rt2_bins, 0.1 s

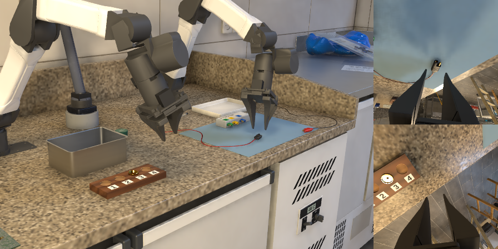R 482 -88 110, 24 35 -91, 22 89 40, 29. L 447 311 35, 19 -40 -90, 94 35 4, 34. Camera 1181 -744 428, -67 68 -30, 71 70 2

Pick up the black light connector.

0 128 128 128 128 128 128 157 128 128 128 128 128 127 139
